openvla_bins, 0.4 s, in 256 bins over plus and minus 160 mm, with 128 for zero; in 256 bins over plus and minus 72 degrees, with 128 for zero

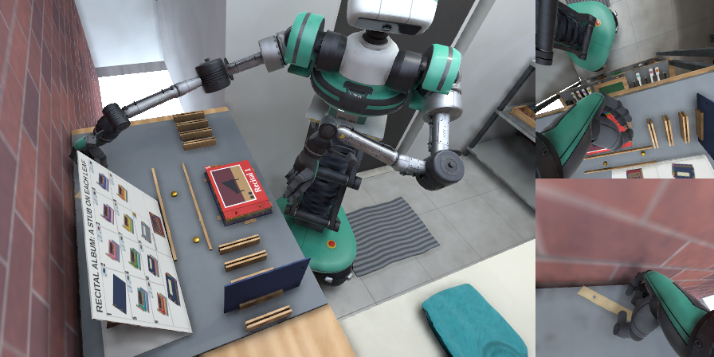R -560 -31 1052, -13 79 59, -98 -20 6, 19, tips 16 23 106, 17 70 108, 6 44 74, -10 40 66, -21 39 60. L 59 47 956, -69 71 -10, -22 -34 -91, 12, tips 15 -34 124, 23 -60 125, 6 -60 125, -10 -41 66, -21 -39 60. Base. Camera 868, 11 -66 -74

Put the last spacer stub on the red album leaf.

125 147 150 127 128 129 49 128 128 128 128 128 128 128 128 128 128 128 128 128 128 128 128 128 128 128 128 128 32 128 128 128 128 128 128 128 128 128 128 128 128 128 128 128 128 128 128
